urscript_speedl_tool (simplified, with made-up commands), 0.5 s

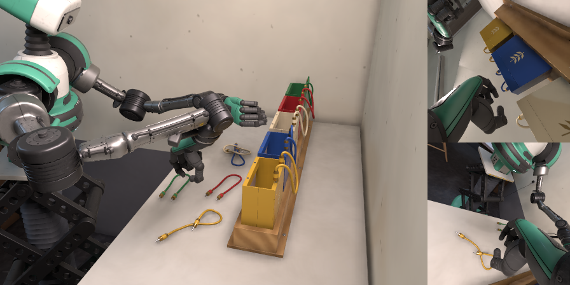R -64 495 851, 9 100 2, -69 5 72, 10, tips 18 29 107, 17 65 108, 6 43 74, -10 40 66, -22 39 60. L 157 433 1099, 100 3 -5, 5 4 100, 10, tips 18 -29 106, 18 -65 107, 7 -43 74, -10 -40 66, -21 -39 59. Base. Camera 641, 0 42 91, 100 1 0

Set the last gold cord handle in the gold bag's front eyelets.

right: speedl(in_tool([0.073, 0.032, 0.166, -0.08, 0.13, -0.09]), a=5)
right: rq_move(229)
right: set_thumb([0.000, 0.000, 0.000])
right: set_index([0.000, 0.000, 0.000])
right: set_middle([0.000, 0.000, 0.000])
right: set_ring([0.000, 0.000, 0.000])
right: set_little([0.000, 0.000, 0.000])
left: speedl(in_tool([0.000, 0.000, 0.000, 0.00, 0.00, 0.00]), a=5)
left: rq_move(227)
left: set_thumb([0.000, 0.000, 0.000])
left: set_index([0.000, 0.000, 0.000])
left: set_middle([0.000, 0.000, 0.000])
left: set_ring([0.000, 0.000, 0.000])
left: set_little([0.000, 0.000, 0.000])
set_base([0.000, 0.000, 0.000])
